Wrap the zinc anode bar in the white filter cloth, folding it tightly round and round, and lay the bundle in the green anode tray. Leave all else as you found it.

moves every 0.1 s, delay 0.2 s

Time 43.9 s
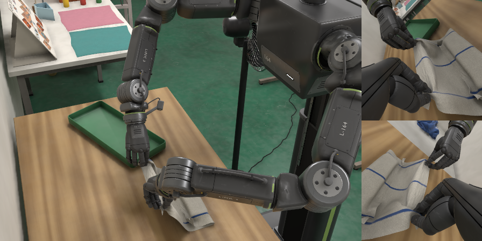C535 R477692472500600498518498402000t513528603i517539605m505539606r489538602l477540591e489606551 L492693433498600501551502414000t511470603i518461604m502461606r489462602l477460592e574651403

R551489521 L551490519
R546496519 L546497517
R537503516 L537503514
R528508512 L527508510
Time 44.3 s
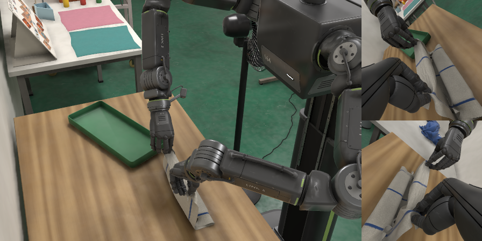C535 R494687478500600498518498402000t514528603i518540605m505539606r489538602l477540591e491592553 L508688439498600501551502414000t511470603i518461604m502461606r489462602l477460592e588648396

R522511510e500503495 L522510509
R522513510e498508498 L521512508
R527518512e495515501 L527518510
R532524514e494523499 L532524512
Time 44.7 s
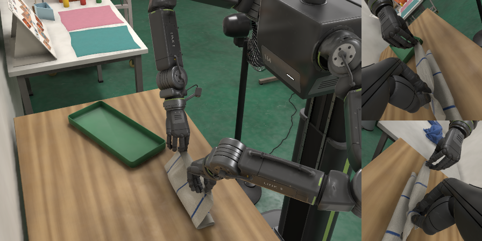C535 R503690481500600498518498402000t514528603i518540605m505539606r489538602l477540591e492588550 L518690443498600501551502414000t511470603i518461604m502461606r489462602l477460592e596647394

R532530514e493531499 L532529512
R527533512 L527531510
R520532509 L520531507
R515531507 L515530505
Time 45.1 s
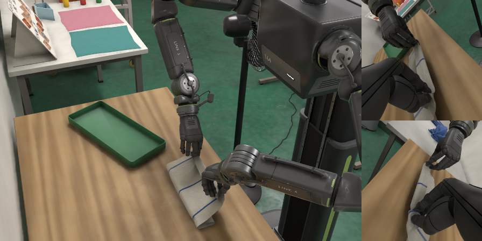C535 R513698485500600498518498402000t514529603i518540605m505540606r489538602l477540591e490594550 L528698446498600501551502414000t511470603i518461604m502461606r489462602l477460592e604646394

R512528506 L511528504
R510525505 L509524503
R507517504 L506516503
L504508502
